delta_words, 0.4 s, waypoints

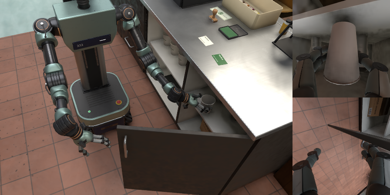R -212 1069 579, 46 89 1, 87 -45 21, 106, tips 0 -62 147, 12 61 148, -12 61 148. L 405 1186 959, 91 41 4, -5 0 100, 64, tips 0 44 146, 12 -37 147, -12 -38 147. Camera 1758, 2 76 65, 100 -2 0

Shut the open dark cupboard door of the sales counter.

R right 52 up 69 near 21 tipnear 1 cw 3 tipright 11 open 4t500498499i500502499m500502499 L right 45 down 18 near 8 ccw 4 close 3t500498500i500500500m500502500
